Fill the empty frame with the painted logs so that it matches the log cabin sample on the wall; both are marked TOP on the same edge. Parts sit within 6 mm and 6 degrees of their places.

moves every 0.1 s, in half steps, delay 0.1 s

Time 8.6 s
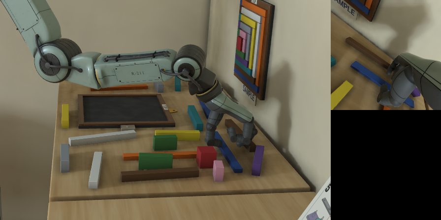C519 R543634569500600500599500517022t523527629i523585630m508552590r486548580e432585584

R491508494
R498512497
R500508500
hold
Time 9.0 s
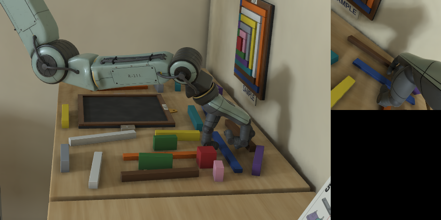C519 R541636568500600501598500517024t522526629i523586630m508552590r486548580e431586584

hold
hold
Rt500503500i500497500
Rt500505500i500495500
hold
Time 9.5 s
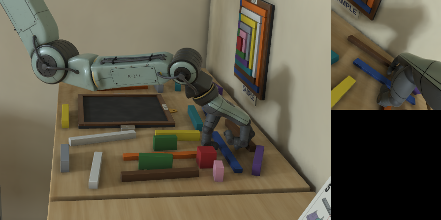C519 R541636569500600501598500517023t522527629i523585630m508552590r486548580e430586584

Rt500503500i501495500
Rt500502500i501495500
Ri501495500
Rt499502500i500495500
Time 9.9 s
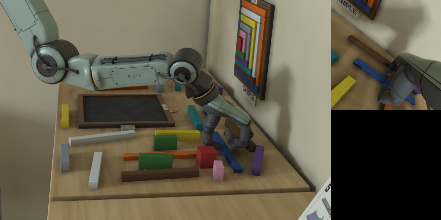C519 R541636569500600501598500517015t523532629i523579630m508552590r486548580e431586584

Rt499503500i500495500
Rt500504500i500495500
Rt500504500i500495500
Rt500504500i500495500
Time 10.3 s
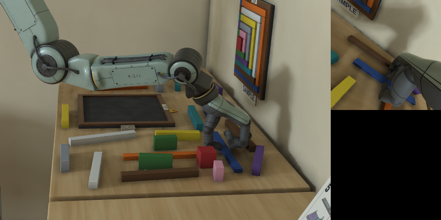C519 R541636569500600501598500517009t522535629i524573631m508552590r486548580e431586584

Rt500504500i500495500
Rt500500499i500499499m500500499
Rt501502498i501497498m500500497r500500498
Rm500499496r500500496
Rt501505498i501496498m500500496
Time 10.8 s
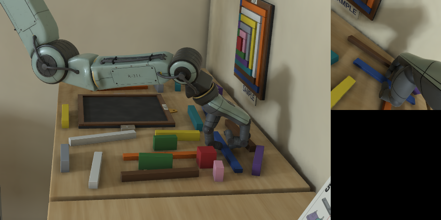C519 R541636569500600501598500517006t522536629i524570631m508552589r486548580e431586584

Rt500505498i500495498m500500496r500500496
Ri501494498m500500496r500500497
Rt500506497i501494497m500500496r500500497
Ri502493497m500500496r500501497
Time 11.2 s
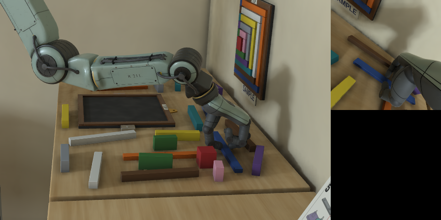C519 R541636569500600501598500517005t522537629i524570631m508552584r486548574e431586584

hold
R500496500t501507497m500500496r500501497
R500490500
R498474501i500493496m500501497r500501497
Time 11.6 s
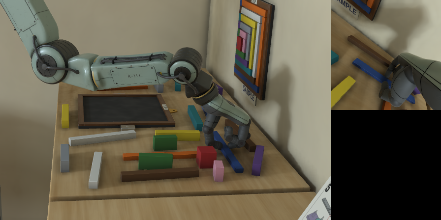C519 R541636569500600501599500517005t522537629i525570631m508552579r486550571e431586584

R495454504
R480442517
R457442539m500501499r500501499
R433458561498500501500
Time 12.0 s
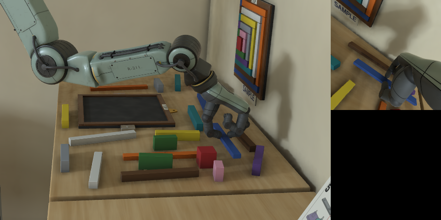C519 R539627570501600501599499517006t523537629i524570631m508553576r486550568e429587584

R418482577
R411498585
R411502588500498503500
R411502588
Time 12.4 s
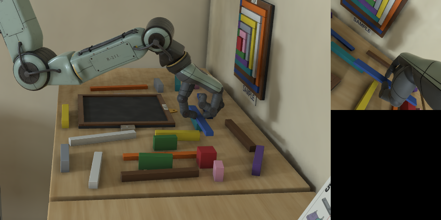C519 R522621586501600499599499517006t523537629i524570631m508554576r486551568e414594592

R411502588
R411502588
R409502586
R405502584
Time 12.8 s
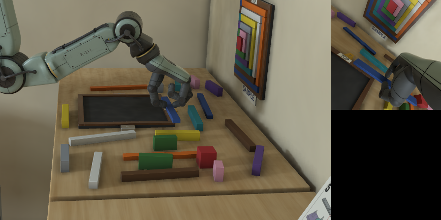C519 R503621605501600499598499517006t523537629i524570631m508554576r486551568e395599598

R402502579
R398504574
R395506570500500503500
R397510558
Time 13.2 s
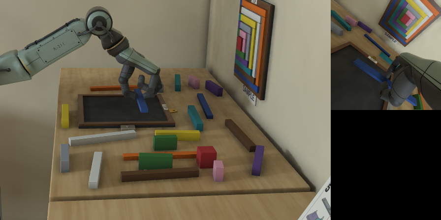C519 R484621620501600499598499517006t523537629i524570631m508554576r486551568e375599598

R397514546501498502500
R400518533
R405524520
R416526507
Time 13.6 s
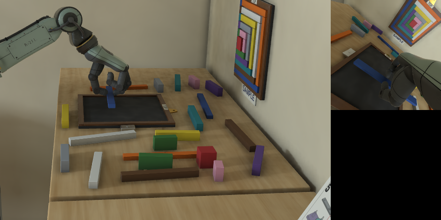C519 R459624632501600498598500518006t523537629i524570631m508554576r486551568e357596586

R436522497
R460516492
R481510494
hold
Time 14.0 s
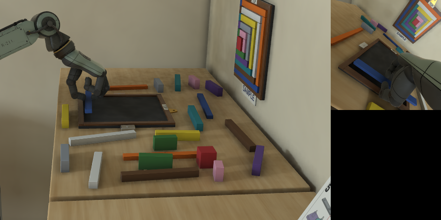C519 R444628632501600498598500518006t523537629i524570631m508554576r486551568e347590574

hold
R505506506505498504500
R507510510510494503500
R505510506508496501500
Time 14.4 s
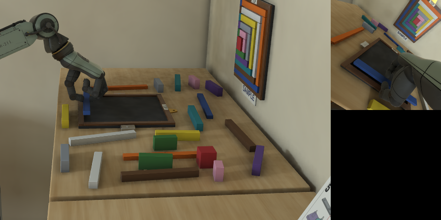C519 R444629632499600500598501519006t523537629i524570631m508554576r486551568e346590574

R501510502
R500510500
R500510500
R498508504
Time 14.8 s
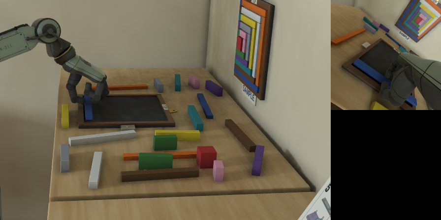C519 R444632633498600504598501520006t523537629i524570631m508554576r486551568e345590576

R496504505
R495504504502500499500
R496506501504500499500
R497506500
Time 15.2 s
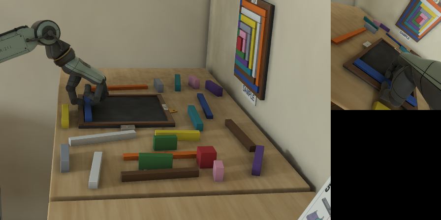C519 R444633634499600504598500520006t523537629i524570631m508554576r486551568e345589575

R497504500
hold
hold
R497502500t500504498i501496498
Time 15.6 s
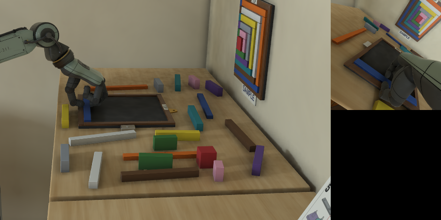C519 R444634634499600506598500520006t522537629i524570631m508554576r486551568e343589575

Rt499500500i500499500
R497502500t500499500i500501500
R497500500
R499492498t501498500i500501500
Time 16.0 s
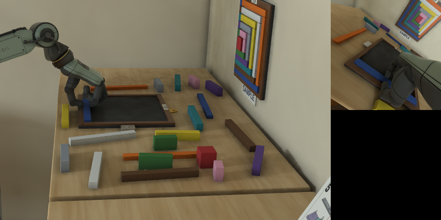C519 R443634634499600506598500520007t522536629i524571631m508554576r486551568e343589575

R503482500i500502500
R519476509t500495500i499505500m500500501r500500501
R537478517t500493500i499510500m500499506r500498505
R565484524501502502500t500495500m500499507r500499506
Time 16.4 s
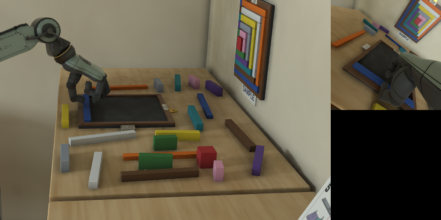C519 R446630635499600506598500520013t523533629i524575631m508554576r486551568e345590576

R586488529t499499500m500500507r500499506
R600490531501502502500t500502500m500500507r500499506
R608492530502504499500m500500506r500499506
R611494530502504499500t500501500m500499505r500499504
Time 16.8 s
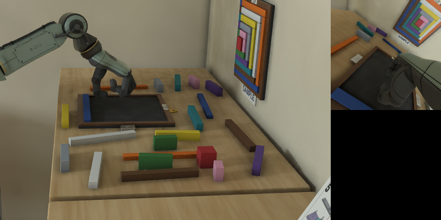C519 R465628642498600507598501519018t522530629i523582631m508553586r486549576e362597589

R612498527502504499500
R612498524504504499500
R612500524504504499500
R612500524503506498500
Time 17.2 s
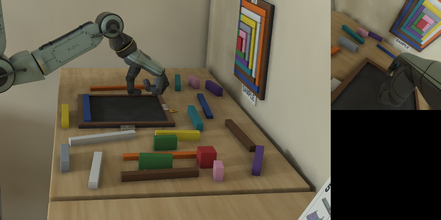C519 R490627648497600509599501516017t522531629i523582631m508552589r486549579e385599600

R612500524503506498500
R612500524503506498500r500500501
R609500524503506498500
R598504522
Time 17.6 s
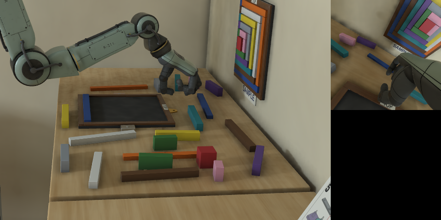C519 R515627654497599511599501512017t522531629i523582631m508552589r486548580e408596609

R584508520502504496500
R561512515502504496500
R539514509
R518510504502502499500
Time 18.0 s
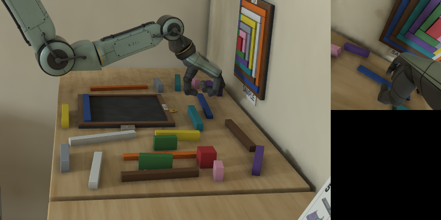C519 R531629657498599512600501510017t522531629i523582631m508552589r486549580e423589614

hold
hold
hold
hold
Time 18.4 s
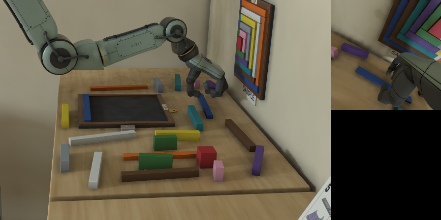C519 R534630658498599513600501509017t522531629i523582631m508552589r486549580e425589615

hold
R500512497499500498500t500504500i500496500
R502524496t500505500i501494500
R500526497
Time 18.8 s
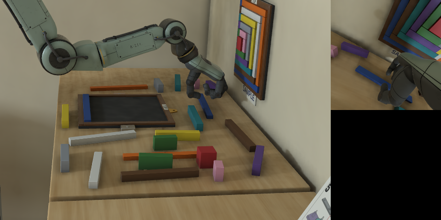C519 R534631658499599513600500509016t522531629i523581631m508552589r486549580e425589614

R500520500i501494500
R500512500t500501500i500494500
R500506500t500502500i500494500
Rt500503500i501494500
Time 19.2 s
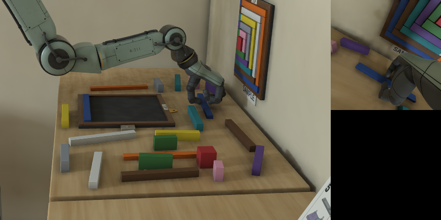C519 R534636658499599513600500509007t522536629i524572631m508552589r486549580e424589614

Rt500501500i501494500
Rt500501499i500498498r500500499
Rt500503498i500497497m500500498r500500497
Rm500500496r500500496
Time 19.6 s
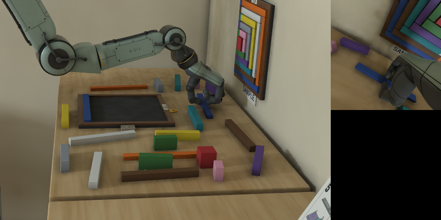C519 R534636657499599513600500509006t522536629i524569631m508552589r486549580e424589614

Rt500506498i501494498
Rm500500496r500500497
Rt500507497i501493497m500500496r500500497
hold
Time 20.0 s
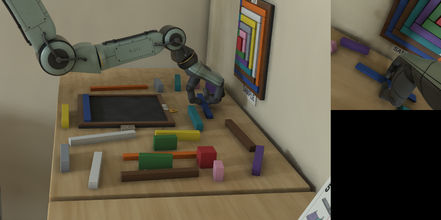C519 R534636658499599513600500509005t522537629i524570631m508552584r486549575e424589614

Rt501508496i502492496m500500496r500501497
R500494500
R500488500m500500496r500501497
R500488500
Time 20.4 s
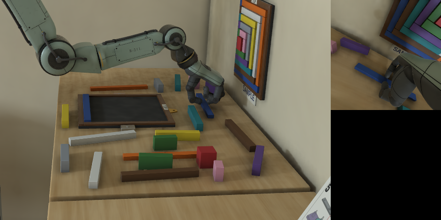C519 R534635657499599513600500509005t523537629i525570631m508553580r486549572e424589614

Rm500501497r500501497
hold
hold
R500496500m500501499r500501498
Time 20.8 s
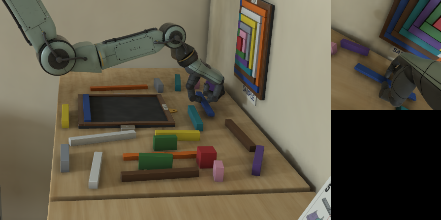C519 R534634657499599513600500509006t523537629i525570631m508553577r486551569e424589614

R500486500e498486501
R500472500e498470501
R500460500e500460500
R500450500e500460500
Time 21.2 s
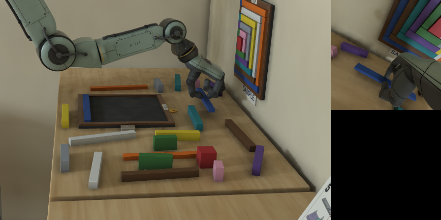C519 R534630658499599513600500509006t523537629i525570631m508554576r486551567e424586614

R500450500e500460500
R500458500e500460500
R500462500e498460501
R500458500e500460500
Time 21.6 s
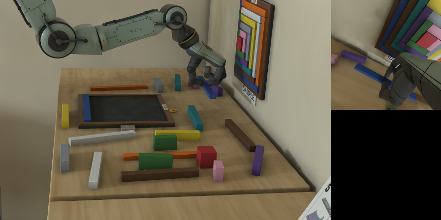C519 R534619658499599513600500509006t523537629i525570631m508554576r486551567e424577614

R500458500e498460501
R500460500e498460501
R500462500e497460500
R500460500e497460500
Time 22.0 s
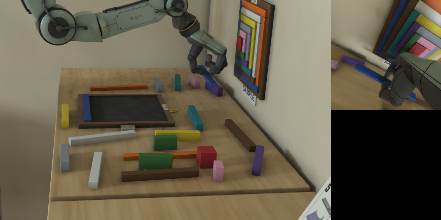C519 R534610658499599513600500509006t523537629i525570631m508554576r486551567e425568614

R500462500e497460500
R499470498e497462500
R499484498e497474500
R500496500
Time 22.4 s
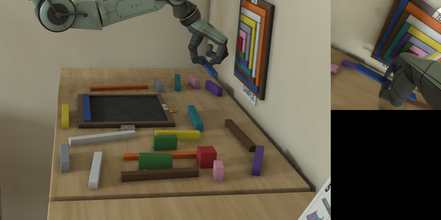C519 R534603657499599513600500509006t523537629i525570631m508554576r486551567e424559614

hold
hold
hold
R496500501500504500500
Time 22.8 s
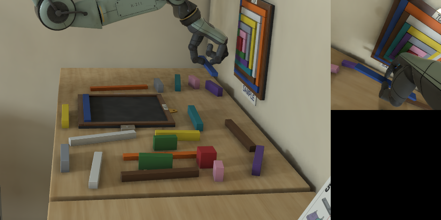C519 R534603658499599513600500509006t523537629i525570631m508554576r486551567e424558614

R483504500502512499500
R467510502500522500500
R449518505500534500500
R439520508500542500500
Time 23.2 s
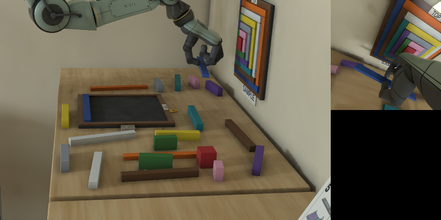C519 R529604658501599513600500496006t523537629i525570631m508554576r486552567e420560614

R429524508498546501500
R426526507498550501500
R423528507500552500500
R424526508500552500500
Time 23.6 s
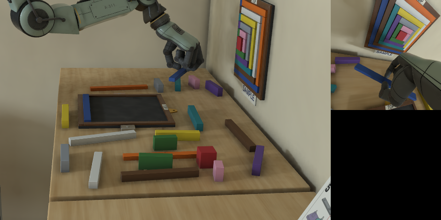C519 R513610659506599512592499460006t523537629i525570631m508554576r486551567e409563615

R424526508500552503500
R423528507500552503500
R423528507498552501500
R424528508500552503500
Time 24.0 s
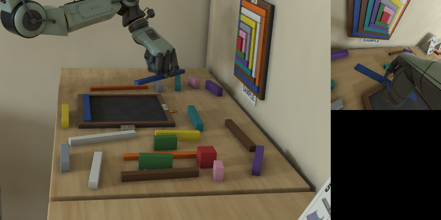C519 R496616661511599510569500428006t523537629i525570631m508554576r486552567e402565617

R423528510500554503500
R424530508500552503500
R432530508500546503500
R442530508499540506500t502508497
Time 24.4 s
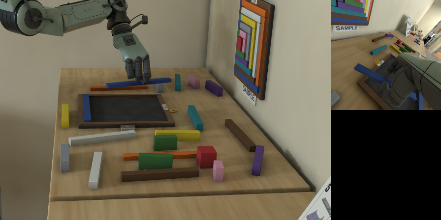C519 R480622662514599505536500407006t523537629i525570631m508554576r486552567e401564621

R456526505499530506500
R471520504500520503500
R486512501500512503500
R496504501
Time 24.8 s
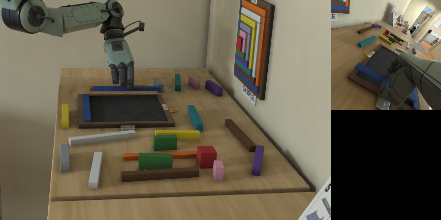C519 R472627663514599502517500401006t523537629i525569631m508554576r486551567e401563624

R500500500501500502500
hold
R499502498
R496510501502498499500
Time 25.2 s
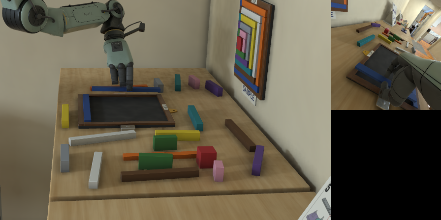C519 R471627663513599502515500401006t523537629i525569631m508554576r486552567e402563624

R493518500503496498500
R493518500
R497514500
R498508501
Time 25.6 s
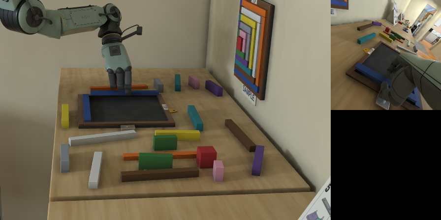C519 R470631663514599504517501401006t523537629i525569631m508554576r486551567e400564623

R494504502
R494508502
R497512502
R500508503
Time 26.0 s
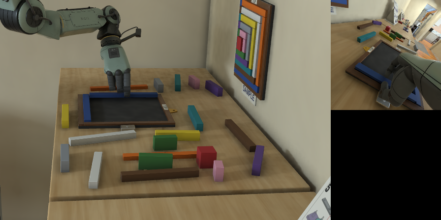C519 R469632663514599504517501401006t523537629i525569631m508554576r486552567e400564623

R502504503
hold
R501500502
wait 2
R501502502t501504498i500496498
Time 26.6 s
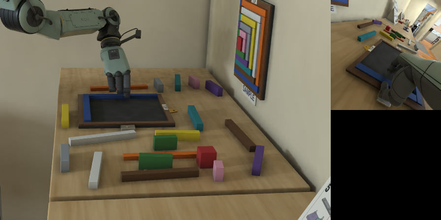C519 R469634664514599504517501401006t523537629i525569631m508554576r486551567e401564624

Rt501500500i500499500
Rt500499500i500501500
R501498502
R501490502t500498500i500502500
R500480497t500498500
R504472482t500495500i500505500m500500501r500500501
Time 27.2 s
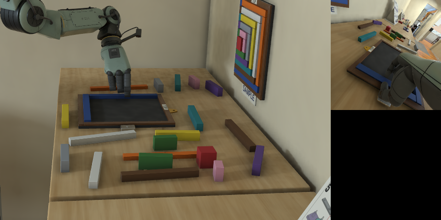C519 R470632664514599504517502401009t523535629i525571631m508554576r486551567e401563624

R512468462t500493501i499510500m500499506r500498506
R522472435500498503500t499495500i498510499m500500507r500497508
R530480409498498504500t499498499m500500507r500497508
R538488393498498504500t499502499m500500507r500499506
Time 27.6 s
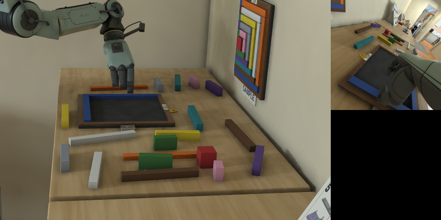C519 R473626653513599504518502402020t523528630i524581631m508554582r486549574e399565618

R541494386498498504500m500499506r500500504
R540498382497500502500m500499505r500500503
R540498382495500504500r500500502
R541498380495498504500
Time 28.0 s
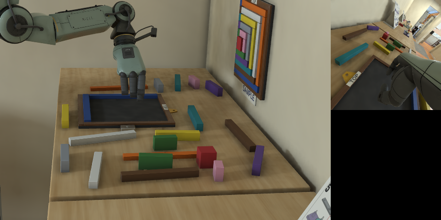C519 R482625628509600503519502402018t522530629i523582630m508553589r486548579e396567609

R541498380497498502500
R540498382497498502500
R540498382495498504500
R541498380495500504500
